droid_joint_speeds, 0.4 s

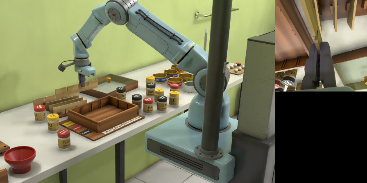R joints -23 52 -26 81 12 61 67, 659 89 886, 1 2 -100, 100 -9 0, 3. Torso joints 518. Base. Camera -591 1124 1453, 62 -70 -35, -74 -67 1

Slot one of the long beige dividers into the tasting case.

[-0.01, -0.40, 0.12, 0.93, 0.25, -0.64, -0.24, 1.00, 0.000, 0.000, 0.000, 0.000]
